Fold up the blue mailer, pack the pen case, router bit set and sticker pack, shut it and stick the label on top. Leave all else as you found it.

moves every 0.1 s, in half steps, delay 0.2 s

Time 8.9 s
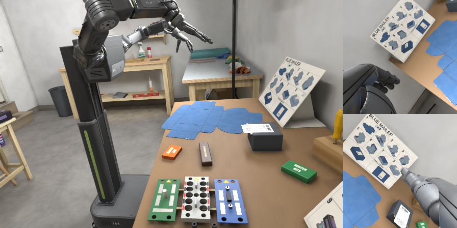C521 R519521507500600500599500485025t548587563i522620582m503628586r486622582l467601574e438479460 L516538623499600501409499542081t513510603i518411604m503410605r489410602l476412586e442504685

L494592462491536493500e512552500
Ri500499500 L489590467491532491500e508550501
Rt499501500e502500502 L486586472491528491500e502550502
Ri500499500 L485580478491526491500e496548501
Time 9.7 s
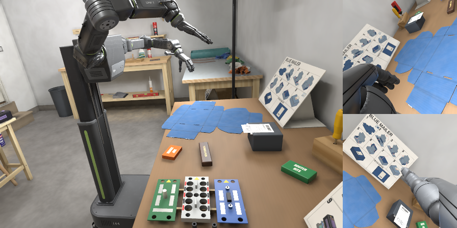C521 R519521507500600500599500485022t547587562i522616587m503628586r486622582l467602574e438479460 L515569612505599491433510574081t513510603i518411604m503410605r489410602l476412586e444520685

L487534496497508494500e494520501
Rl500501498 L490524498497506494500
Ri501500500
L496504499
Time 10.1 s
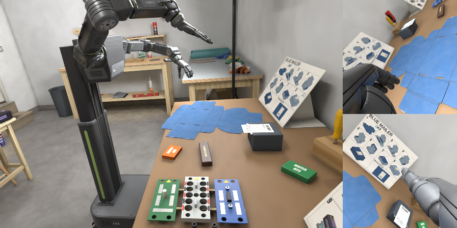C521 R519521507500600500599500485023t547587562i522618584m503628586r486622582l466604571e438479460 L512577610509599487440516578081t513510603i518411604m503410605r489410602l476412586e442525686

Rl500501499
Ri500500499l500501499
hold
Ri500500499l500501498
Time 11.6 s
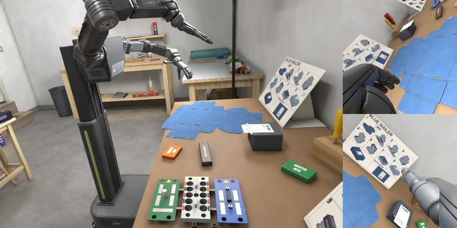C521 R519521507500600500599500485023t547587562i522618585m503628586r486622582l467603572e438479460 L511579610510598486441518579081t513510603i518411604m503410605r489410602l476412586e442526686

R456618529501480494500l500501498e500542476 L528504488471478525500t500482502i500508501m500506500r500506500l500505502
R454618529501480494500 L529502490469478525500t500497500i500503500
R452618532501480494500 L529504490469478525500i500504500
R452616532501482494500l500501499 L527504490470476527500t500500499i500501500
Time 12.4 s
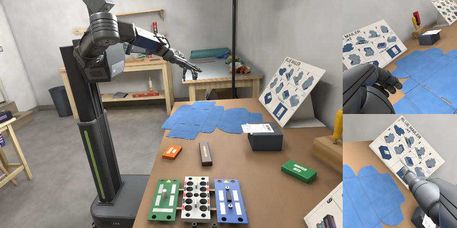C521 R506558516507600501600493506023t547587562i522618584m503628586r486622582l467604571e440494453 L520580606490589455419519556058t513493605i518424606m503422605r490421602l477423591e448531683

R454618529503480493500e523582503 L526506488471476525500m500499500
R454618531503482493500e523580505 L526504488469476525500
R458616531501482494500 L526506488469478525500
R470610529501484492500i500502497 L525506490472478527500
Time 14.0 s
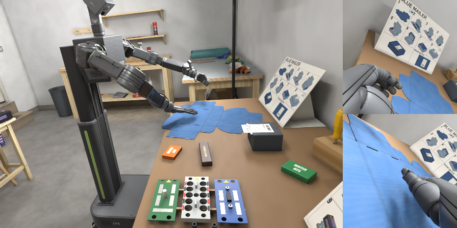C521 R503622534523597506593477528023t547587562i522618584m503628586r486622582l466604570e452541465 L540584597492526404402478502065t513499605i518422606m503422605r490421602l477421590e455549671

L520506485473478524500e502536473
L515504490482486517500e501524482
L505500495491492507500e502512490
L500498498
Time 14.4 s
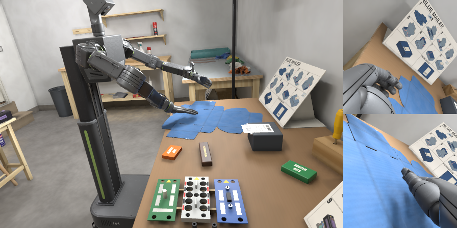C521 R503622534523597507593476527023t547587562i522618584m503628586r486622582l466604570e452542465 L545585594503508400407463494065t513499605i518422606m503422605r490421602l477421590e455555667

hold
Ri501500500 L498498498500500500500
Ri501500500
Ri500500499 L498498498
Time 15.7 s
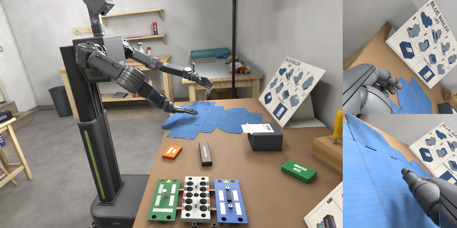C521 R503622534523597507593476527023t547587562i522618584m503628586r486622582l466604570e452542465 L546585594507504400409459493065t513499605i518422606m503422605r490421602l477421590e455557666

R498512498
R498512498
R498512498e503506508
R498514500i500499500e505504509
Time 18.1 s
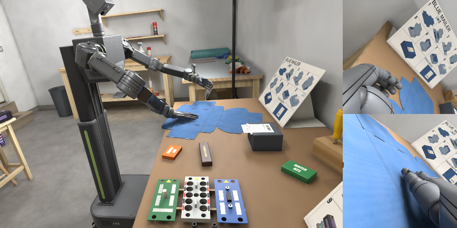C521 R503630534525597507593474527028t547587562i522623577m503633580r485625578l466604570e451547468 L547588594506504400409459493065t513499605i518422606m503422605r490421602l477421590e456559664

R438516516499476508500t501500500i501494508r502497504l501499501e495498491 L510522499
R432514518499474508500i501493509m502493509r503496504e495496491 L508520499
R432514518499472508500t499500501i502492509m503492510r504496505e495498493 L508520499
R432514518497470509500t499500501i503492510m503491511r504495505l500498502e491500491 L508522501
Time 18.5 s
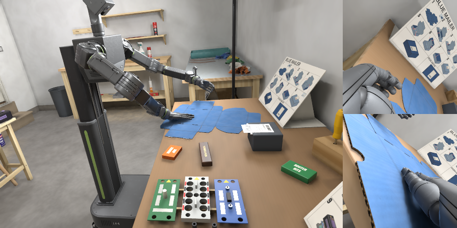C521 R496631536526596509589473536030t547587562i521625575m502634578r483626576l466605570e449549466 L549592593506504400409459493065t513499605i518422606m503422605r490421602l477421590e456561660

R432516518497470509500i503492510m503491512r504495505l500498502e486504488 L510522499
R432516518497470509500i503493508m504490512r504495505l500498502e482510489 L510520500
R432516520495470509500t501500500i503492509m504489512r504496504e487508492 L510520499
R440516517496474511500i503492509m504486515r504496504l500498502e495502497 L508518501
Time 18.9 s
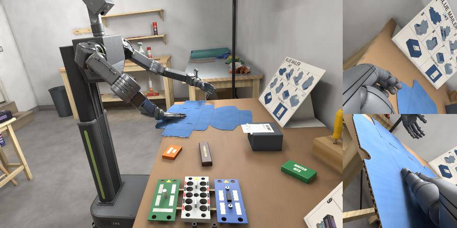C521 R486631539525596513582472549029t547587563i521624577m502634580r483625578l467603571e446549463 L551596594506504400409459493065t513499605i518422606m503422605r490421602l477421590e458564656

R457516513496482511500t499500500i503491510m504488513r505496503l500498502
Ri503490510m505485516l500499502
Ri503490511r505497501 L500500500
Ri503490511m505484517r503494505
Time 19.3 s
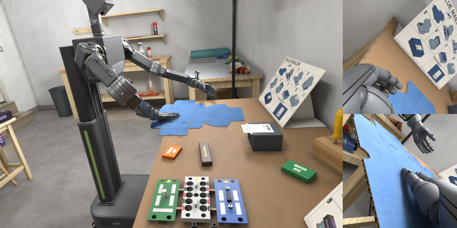C521 R478631541523596516576472559028t547587563i522624577m502633580r485625578l467603572e442551460 L552599594506504400409459493065t513499605i518422606m503422605r490421602l477421590e459565653

Rt501500500i503488512m506485516r502496505
R484518500493492509500m506484516r501496505l500498502
R474518500493482509500i503488512m506484516r501496506l500497502
R465518499493478509500m506483516l500498502
Ri503488512m507482517r500495506l500500499
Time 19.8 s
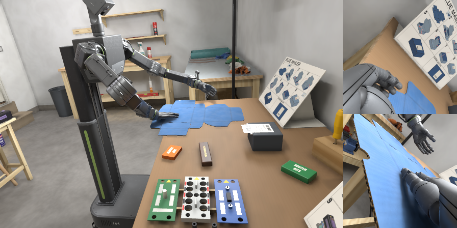C521 R478631541523596517576471559028t547587563i522623578m502632582r487623578l467603572e442551460 L552599594506504400409459493065t513499605i518422606m503422605r490421602l477421590e459565653

R480520499m507481517l500499500
Ri503487512m507480518r499495506l500500499
R488520500492494511500l500501500
Ri503487513m508479518l500502499
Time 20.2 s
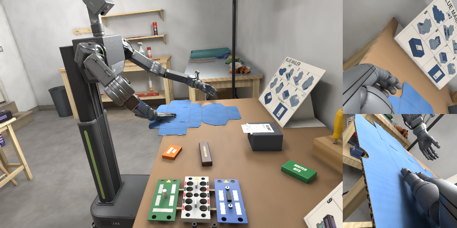C521 R475630541522596519571471564027t547587563i522622579m502631583r487623580l467602572e440550458 L552599594507504400409459493065t513499605i518422606m503422605r490421602l477421590e459565653

Rm508478518r499496505l500501500
Ri503486513m508478519r499495506
R490514501m509478519
R492492503m509478519r499494506l500501499 L498502498
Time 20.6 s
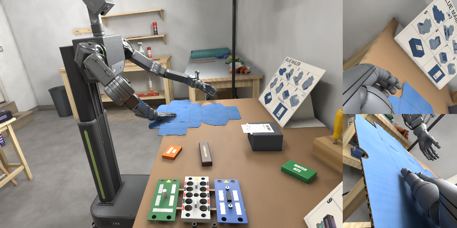C521 R475630541522596519571471565026t547587563i522622580m502631583r486623580l467604571e440550458 L552599594507504400409459493065t513499605i518422606m503422605r490421602l477421590e459565653

R494476503m509477519r499494506e518472499 L497504496
R494470503e516470498 L497506496
R484470498489496510500i501491507m505483512r500501499e518466497 L497504496e498510486
R454470491483496519500i501494504m504487508r500504496e517458493 L496504499
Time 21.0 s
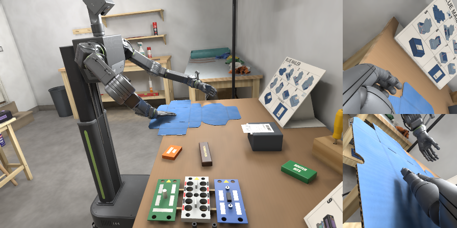C521 R475628542520596518571473565020t547587563i524615587m506625590r485618585l467604571e441548458 L552599593506504400409459493065t513499605i518422606m503422605r490421602l477421590e459566653

R424466481474496526500i498506496m504494504e508456487 L495506497
R408464478471498533500i497510492m499497502r500503497e495466483 L495506497
R403464476469498533500i497510492m497500500e489478483 L495506497
R403466476469496533500i498506494m495509493e492484489 L497506496
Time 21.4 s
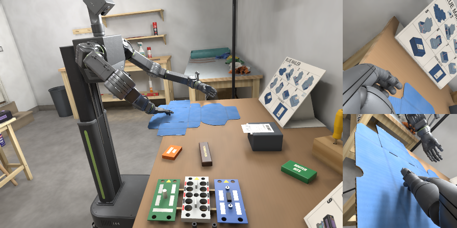C521 R468622540512599511572484568010t547587563i525608593m512612599r485620583l467604570e442542456 L552601593507504400409459493065t513499605i518422606m503422605r490421602l477421590e458567651

R414476479472494529500i500505495m494513490e495492493 L497506496500498500500
R439500485479490521500m495512490e498504500 L497506496
R466522491488488514500m496508492 L498506498
R487532496i500500499m498506494 L498506498
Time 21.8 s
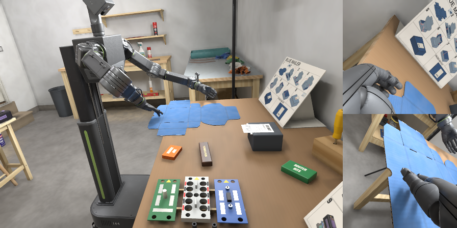C521 R452616535494600493571509570019t547587563i522619583m507619595r485622582l467604570e440539453 L552602592507504400409459493065t513499605i518422606m503422605r490421602l477421590e458568650

R498532498i500501499 L498506498
R502530500i500500499m501500500 L495506497
R502526500498500500500m501500500 L495504497
R500518500i500499501
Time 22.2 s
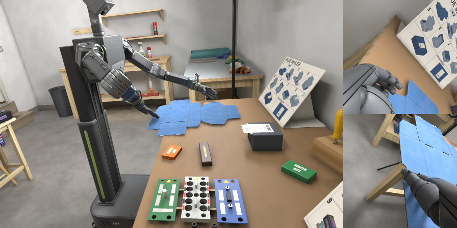C521 R448621534488598487567517573025t547587563i523621581m503629585r485622582l467604570e440542454 L552603592507504400409459492065t513499605i518422606m503422605r490421602l477421590e458568649

Rm500500501 L498500498
Rm500500501
Rm500499501
Rm500498502
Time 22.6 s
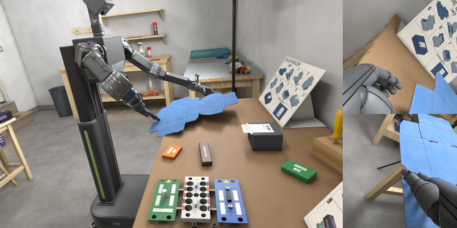C521 R448624534488598487567518572025t547587563i523620581m504630585r485622582l467604570e440544455 L552604592507504400409459492065t513499605i518422606m503422605r490421602l477421590e458569649

L497498492
Rm500499500 L494498475
L491498457
L490498445
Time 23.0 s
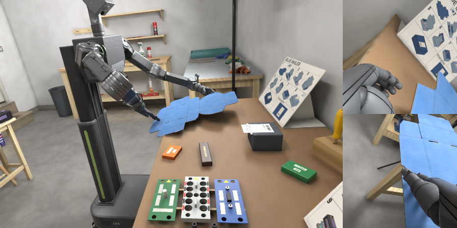C521 R448624534488598487567518572025t547587563i523620582m504629585r485622582l467604570e440544455 L552604591507504400409459492065t513499605i518422606m503422605r490421602l477421590e458569649

Rm500500501 L489498443
Rm500501500 L489498441
R498494500m500500501 L490498449
R498482500m500498502 L493498467
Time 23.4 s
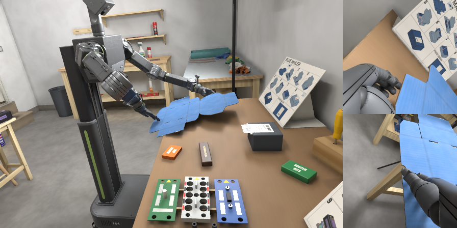C521 R448624534488598487567518572025t547587563i523620582m504630584r485622582l467604570e440544455 L551604583507504400409459492065t513499605i518422606m503422605r490421602l477421590e458570647

R498470500m500499501
R496464501 Li500500499
R506464501502504498500
R532468499507512493500
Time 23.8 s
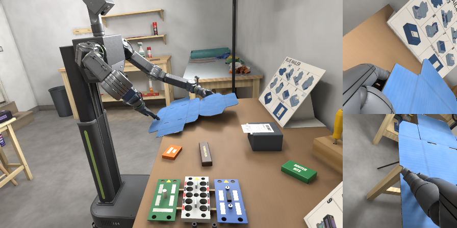C521 R448622534488598487567518572024t547587563i523620582m504628586r485622582l467604570e440542454 L550604576507504400409459492065t513499605i518422606m503422605r490421602l477421590e459571644

R562476495512520486500e490486487
R582488492516526483500e486494488
R594500492517528481500e489506496
R600516493517530479500e492522503
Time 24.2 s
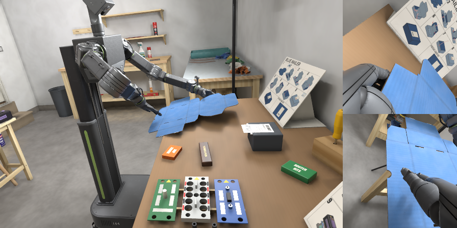C521 R453616534491599491571513569025t547587563i523620582m504629586r485622582l467604570e439540452 L550604576507504400409459492065t513499605i518422605m503422605r490421602l477421590e459571644

R588530493513526482500
R556538496508516487500 Li500500501
R522538497
R500538498
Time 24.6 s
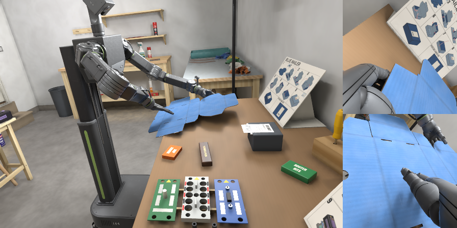C521 R470618533501600501583499556025t547587563i523620582m504629586r485622582l467604570e437542452 L550604576507504400409459492065t513499605i518422605m503422605r490421602l477421590e459571645

R491536497
R489536496
R489532496
Rm500495506
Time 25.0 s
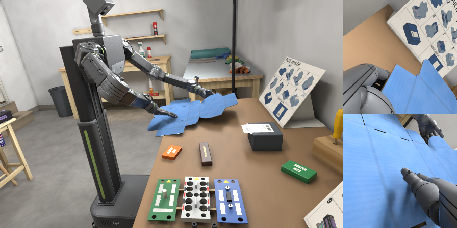C521 R473624532505600503584494554026t547587563i523620581m504632581r485623580l467604570e436547453 L550604576507504400409459492065t513499605i517421606m503422605r490421602l477421590e459571645

hold
Ri500497504 Li501501500
Ri500496505m501493509r501496506
Rm501492511r501495506
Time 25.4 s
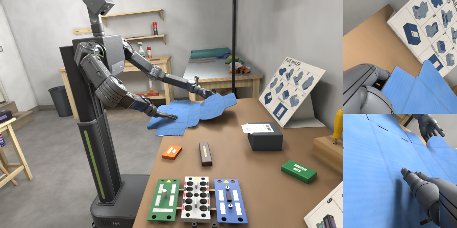C521 R473627532507600504584492554029t547587563i523624577m503635578r485625577l467604570e434549453 L550604576507503400409459492065t513499605i517421606m503422605r490421602l477421590e459571644

Ri500495506m501491512r501493508 L486496498500504498500t500498500i501499500m500502500r500502500l500501500
R494512499i500495506m501490512r501492509 L453490497498512498500t500496500i500502500r500506500l500504501
Ri500494507m501487514 L423480498497522496500t500486500i500508501m500504500
Rm501487514 L406468504497526490500t501474498i500516500m500507499e457496563
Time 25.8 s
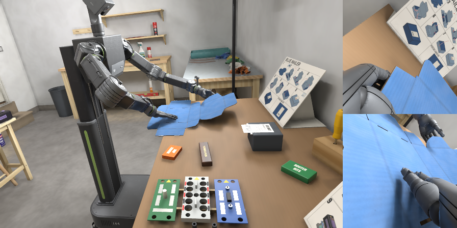C521 R473627532507600504584491554029t547587563i523624577m503634578r485625578l467604570e434549453 L549604576507503400409459492065t513499605i517421605m503422605r490421602l477421590e459571645

Ri499494507m501486515r501493508 L404458508495526483500t501476498i500515501
Ri499494507m501485516r501492509 L407452512494524473500t499511499i500503499m500502500r500501500l500501500
Ri499494507 L413452513493520465500t499515500i500501499m500500501r500502500l500499500
Ri499493507m500485516r501492509 L419460514494514458500l499498499
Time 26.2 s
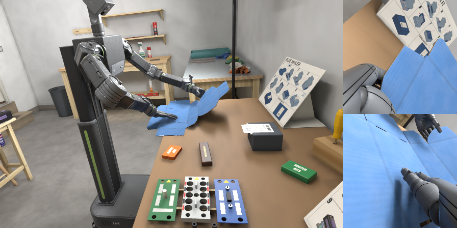C521 R473627532508600505584491554028t547587563i523622579m504633580r485624579l467604570e434549453 L535599577494502400407464505035t514477604i517429606m504429604r490427602l477428592e452570655

Ri499493507m500486514r501492509 L423472514495510456500t500504500l499497499
Rm500485515 L427482513499506454500i500505500m500501500
Ri499493507m500484516r501493508 L431492512499504454500i500505500
Rm500483516r501493507 L437502512499502454500i500505501m500502500l500498499e431534486
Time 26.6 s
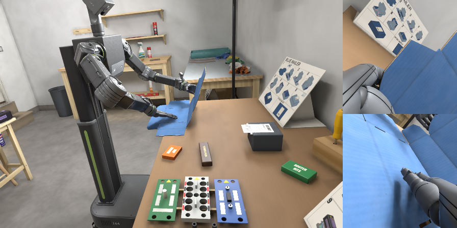C521 R473626532509599505584490554026t547587563i523621581m504632582r485622581l467604570e433549453 L520592579485502401402486514051t513491604i518426605m504428605r490428602l477429593e439574660

Ri499493507r501492508 L441510511497502454500i500505501l499497499
Rm500483516 L443516511497502454500i500505500
Ri499493507m500482516r501493506 L443520509497504454500l499497499
Rm500482517 L443524509497504454500
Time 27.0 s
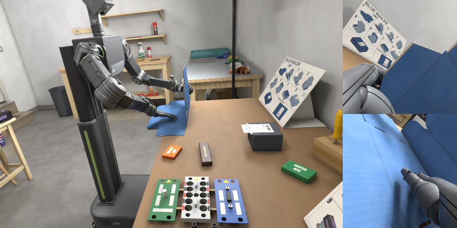C521 R473626532509599505583490554026t547587563i523620581m504631583r485622582l467604570e434549453 L509591581485506401402513516051t513492605i518429606m504429606r490429602l478430593e427580659

Ri498493507m500481517r501493507 L445528508497504454500
Rr501492507 L445530510495504454500
Ri498494507r501493507 L447534510495506454500i500502500
Rm500480517 L449542510493506456500
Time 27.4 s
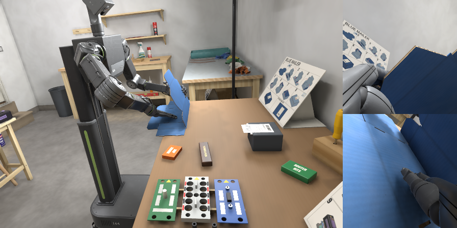C521 R473626533509599505583490554025t547587563i523620582m504631584r485621582l467604570e434549453 L499595583485509402410540518049t513492605i518431605m504429606r490429602l477430593e417585652

Ri499495506 L462536506495502468500t500504500i500497501m500496500r500496500l499493498
Rm500480517r501494506 L496504503499496494500t500508500i500492501m500492500r500493500l500492497e496502499
Ri499493507m501479517 L532470497503492518500t500507500i500490500l500492497e508490523
L560454493504492530500i500493499l500494498
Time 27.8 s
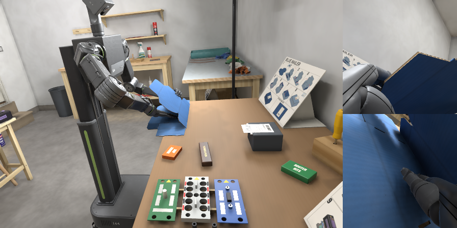C521 R473626533509599505583489554025t547587563i522620582m503630584r485621583l467604570e433549453 L490602585485510402424563518050t513493605i518430606m503429606r490428602l477428593e413589645

Rm501479518 L575456489505494532500i500496499
Rr501495506 L585466485504496528500l499497499
Ri499494505 L587476485504496524500t500503500i500496500m500498500r500497500l499497499
Rm500478518 L585488487503494520500
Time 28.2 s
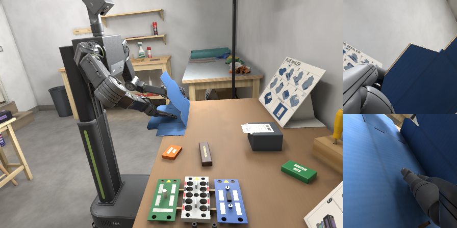C521 R473626533509599505583489554025t547587563i522619583m504630584r485620583l467604570e433549453 L498596584488510401416552516066t512499605i518420605m503422606r490422602l477421590e417587649

Ri499496504r501495505 L581500490506490515500
Rm500478518 L576510495508486511500i499501500
L564512511507486509500
Ri498496504m500477519 L547508541i500503500e526486512
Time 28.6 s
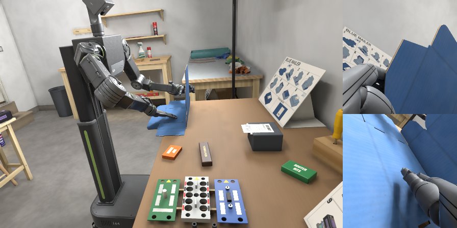C521 R473626533510599505583489554025t547587563i523619582m504630584r485621583l467604570e433549453 L513594582489511401410541515072t512502605i518416605m503420606r490419602l476418589e429585648

Rr501495505 L529502572e516482528
Ri498497504r501495504 L518500592502496500500e511478535
Rm500476519 L515498585e508482529
Ri499497503r501496504 L508500553
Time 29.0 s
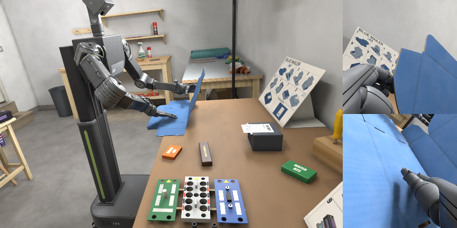C521 R473626533510599505583489554025t547587563i522620582m504630584r485621583l467604570e433549453 L523596588494513401408537511070t512502605i517419605m503420606r490419602l476418589e434584649

Ri499494506 L503498522500500500500
Ri499497503m501475520
Ri499497502r501495505
Ri499498501r501496504 L500500498
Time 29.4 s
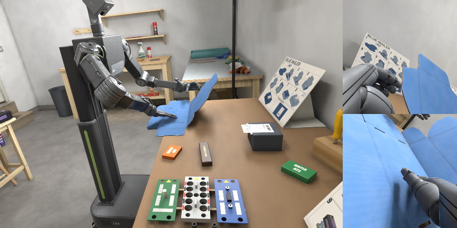C521 R473626533510599505583489554025t547587563i522619583m503630585r485621583l467604570e433549453 L524596599495514401408537510070t512502605i518419605m503420606r490419602l476418589e435581652

Ri499498501
R493512495i500498500 L495500497506502497500t500505500i500495500m500494500r500495500l500496498
R498492498 L483498496519504493500t500508499i500494500m500491500r500493500l500494497
R502476500e529470506 L471494496530506487500i500494499r500494500
R500470502m500476518r500499502 L463492495538508484500i500497499r500495500
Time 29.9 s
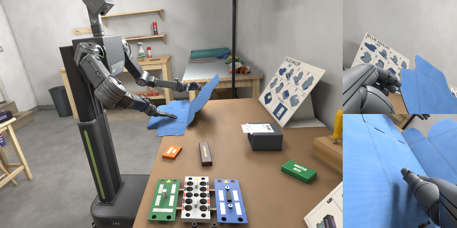C521 R473626533509599505584490554024t547587563i522619583m504629585r486620583l467604570e433549453 L524596599495516401408538511077t512505605i518416605m503417606r490416602l476416588e435581653

R502474498493496509500i500501500m500478515r499503497 L461492496540510482500
R508482489491484509500m500484510r499504496 L461492496540510482500i500497499
R517488481490470512500i500501500m500491505r499503496 L461494494540510484500
R522490474490462512500i500502499m499495502 L461494494540510484500
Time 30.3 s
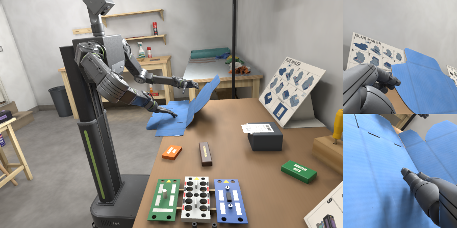C521 R474620533506600503583494555015t547587563i522618583m504612600r486619585l467604570e436545453 L518596599493538408413542524081t512510603i518414605m503411606r489410602l476412586e432577660

R526490474489460510500i500502498m498499500 L461494494540510484500
R528490473487460510500m498501499 L461494496540510482500e500446553
R528488473487460510500m498504498e550424525 L461494494540510482500e504440552
R529488475489460510500m498505497e552420535 L461494494540510484500e509436549
